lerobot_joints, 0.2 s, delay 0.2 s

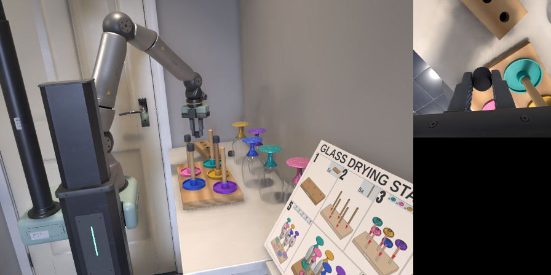R joints 47 19 -9 113 4 48 -26, 304 -367 147, 1 0 -100, -52 -85 0, 24. Torso joints 481. Base. Camera -923 -211 489, 95 -15 -28, -18 -98 -8
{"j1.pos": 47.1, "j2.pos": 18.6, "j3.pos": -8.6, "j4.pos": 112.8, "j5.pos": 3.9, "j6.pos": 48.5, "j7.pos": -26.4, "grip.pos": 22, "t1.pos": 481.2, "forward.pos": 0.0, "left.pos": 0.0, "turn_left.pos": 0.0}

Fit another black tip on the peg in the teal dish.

{"j1.pos": 52.5, "j2.pos": 12.0, "j3.pos": -11.7, "j4.pos": 108.6, "j5.pos": 2.9, "j6.pos": 59.6, "j7.pos": -34.0, "grip.pos": 0, "t1.pos": 481.2, "forward.pos": 0.0, "left.pos": 0.0, "turn_left.pos": 0.0}
